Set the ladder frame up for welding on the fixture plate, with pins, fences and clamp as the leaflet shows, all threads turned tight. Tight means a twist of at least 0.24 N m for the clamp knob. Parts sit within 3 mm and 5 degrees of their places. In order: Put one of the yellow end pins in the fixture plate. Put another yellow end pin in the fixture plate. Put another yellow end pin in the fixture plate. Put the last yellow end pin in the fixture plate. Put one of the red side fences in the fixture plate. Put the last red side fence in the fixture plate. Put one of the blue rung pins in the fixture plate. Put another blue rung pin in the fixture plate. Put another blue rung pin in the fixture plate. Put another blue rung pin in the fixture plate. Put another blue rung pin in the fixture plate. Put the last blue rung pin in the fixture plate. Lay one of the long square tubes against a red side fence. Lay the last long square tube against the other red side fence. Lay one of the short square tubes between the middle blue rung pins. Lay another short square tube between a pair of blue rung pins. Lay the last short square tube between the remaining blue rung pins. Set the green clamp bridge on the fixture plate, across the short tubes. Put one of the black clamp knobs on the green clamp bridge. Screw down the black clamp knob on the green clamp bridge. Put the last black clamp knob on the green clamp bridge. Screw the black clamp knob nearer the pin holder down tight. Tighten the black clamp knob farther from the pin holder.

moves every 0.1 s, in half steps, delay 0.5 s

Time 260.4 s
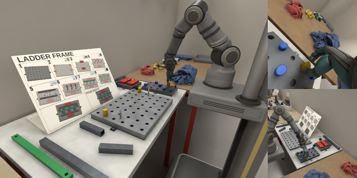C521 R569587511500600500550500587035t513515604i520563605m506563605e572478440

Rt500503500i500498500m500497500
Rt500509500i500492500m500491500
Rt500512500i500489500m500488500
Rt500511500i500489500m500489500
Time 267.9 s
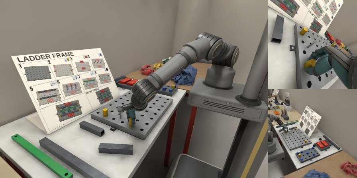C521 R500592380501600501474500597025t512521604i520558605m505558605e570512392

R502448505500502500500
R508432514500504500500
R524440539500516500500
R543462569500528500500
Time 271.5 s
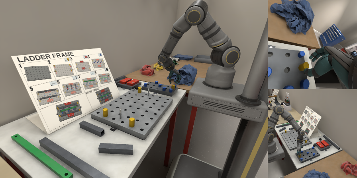C521 R573584494500600500597500526034t513516604i520563605m505563605e571479437

R500540500
R500540500
R499530502
R499516502
hold
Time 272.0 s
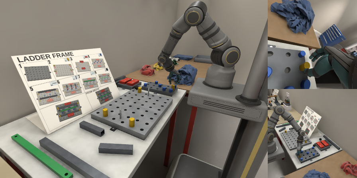C521 R573585494500600500597500526034t513516604i520563605m505563605e571480437

hold
Rt500502500i500497500m500497500
R500500500t500508500i500492500m500491500
Rt500511500i500488500m500488500
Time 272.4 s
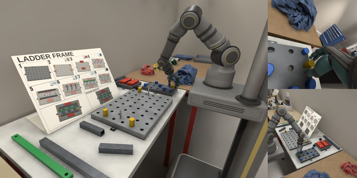C521 R573592494500600500597500526034t513516604i520563605m505563605e567484438

Rt500511500i500489500m500489500
Rt500508500i500494500m500494500
Rt500502499i499499499m500498498
Rt501508497i499496498m500495497
Rt501514495i498493497m499492496
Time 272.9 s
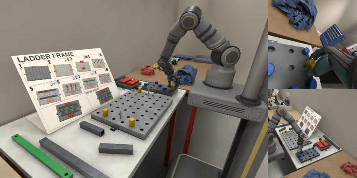C521 R573592494500600500597500526026t513520604i520558605m505558606e566484438

R499498502t501516495
R501486503t501516495i499492498m499491497
R501470503i499492498
R502448501
R499432497500498500500
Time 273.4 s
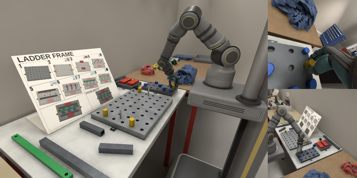C521 R573592494500600500597500526019t513523605i520553605m506554606e566484438

R491426488501494498500
R481434476500488500500e551456478
R468456460500476500500e544466473
R460478447500466500500e536474471
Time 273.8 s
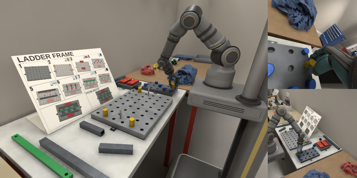C521 R573590494500600500597500526017t513524604i520553605m505553606e567483438

R446496431501456498500
R436504419500452500500
R432510411498450499500
R429510408498450499500
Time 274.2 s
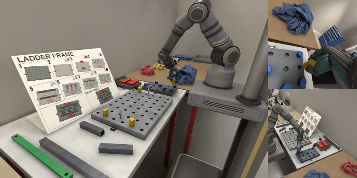C521 R572579492500600500596500529016t513524604i520552605m505553606e575475435

R429510408500452500500
R430510411500452500500
R439516422500454500500
R451522437497460501500
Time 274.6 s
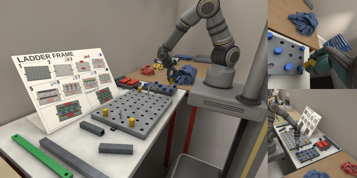C521 R564576481500600501586500551016t513524604i520552605m505553606e580472428

R466528458497470501500
R481530476497480501500
R493522491
R498510499500496500500
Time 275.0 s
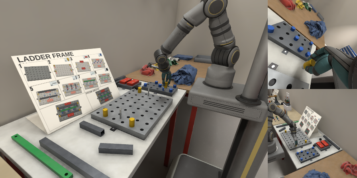C521 R551578465500600501568499573016t513524604i520552605m505553606e582473421

hold
hold
R499502502
R499508502503500499500
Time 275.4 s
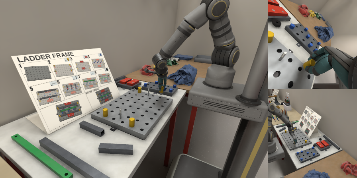C521 R544583456500600500552500586016t513524604i520552605m505553606e580475416

R499516502
R501522503
R501520503
R499514502
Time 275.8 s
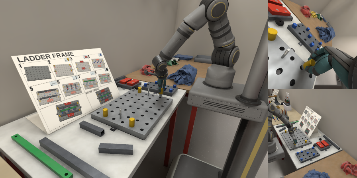C521 R544584456500600500550500587016t513524604i520552605m505553606e579476416

R499506502
R499502502
Rt500515495
hold
